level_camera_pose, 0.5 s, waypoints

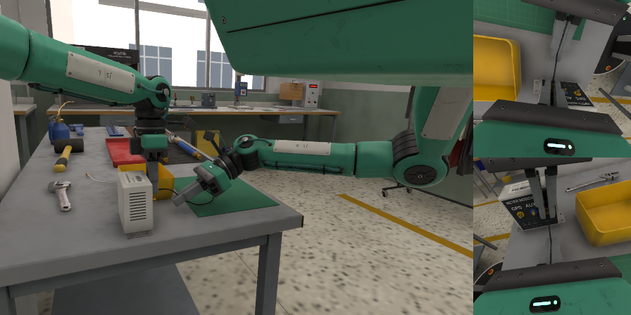R -126 270 675, -79 50 -37, -42 1 91, 1. L -178 234 652, 4 99 -10, 42 -10 -90, 7. Base. Camera 296, 1 23 97, 100 -5 0
R469567419421550463458501591001 L456558413504599490542490410007 B500500500

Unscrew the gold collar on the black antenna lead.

R469567419421550463458501591000 L456559412479588543537548420018
